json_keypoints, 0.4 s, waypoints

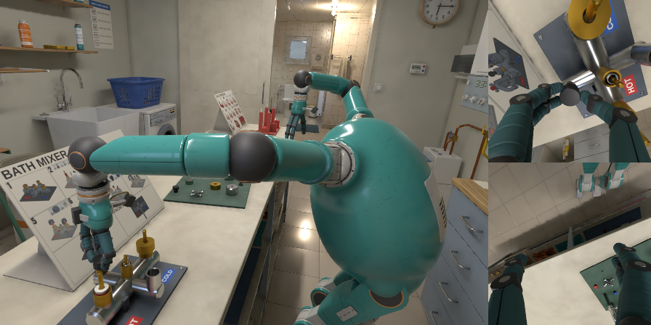R 345 -239 201, 0 -1 -100, 4 100 -1, 126, tips 0 -75 146, 12 74 147, -12 74 147. L 384 679 86, 4 0 -100, -98 21 -4, 23, tips 0 23 145, 12 -17 147, -12 -18 146. Base. Camera -151 974 501, 50 -80 -33, -84 -54 5
{"right": {"points": [344.7, -237.2, 321.1, 342.3, -311.6, 202.0, 347.6, -165.6, 200.3], "thumb": [0.0, -74.9, 145.6], "index": [11.5, 73.6, 146.7], "middle": [-11.5, 73.6, 146.7]}, "left": {"points": [378.9, 679.0, 205.7, 362.9, 683.5, 84.9, 405.3, 674.5, 86.7], "thumb": [0.0, 23.0, 144.7], "index": [11.5, -17.0, 146.9], "middle": [-11.5, -18.0, 145.8]}, "base": [0.0, 0.0, 0.000]}

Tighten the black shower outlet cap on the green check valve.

{"right": {"points": [344.5, -237.2, 321.2, 342.1, -311.6, 202.1, 347.4, -165.6, 200.3]}, "left": {"points": [380.3, 685.3, 205.3, 377.0, 693.1, 84.8, 388.5, 668.5, 86.0], "thumb": [0.0, 9.3, 139.9], "index": [11.5, -4.7, 141.7], "middle": [-11.5, -6.2, 142.3]}, "base": [0.0, -0.1, 0.000]}
